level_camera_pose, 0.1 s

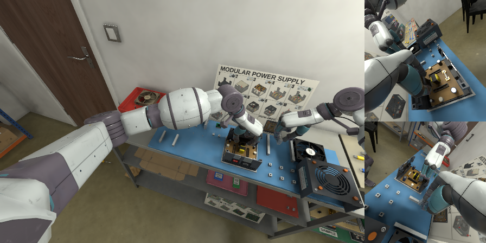R 438 564 408, -1 100 0, -95 -1 32, 0, tips 22 45 153, 24 75 154, 9 56 78. L 282 598 413, 3 100 6, -96 1 27, 20, tips 21 -30 154, 23 -86 155, 9 -54 93. Base. Head 14 48. Camera 1517, 0 75 67, 100 0 0
R610641352499600500405499532000t500500500i500500500m500500500 L570649353503600506404501527020t500500500i500500500m500500500 B500500500 E500500

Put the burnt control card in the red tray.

Rt500508498i501491498 L570653354503600507404501527020m500500499
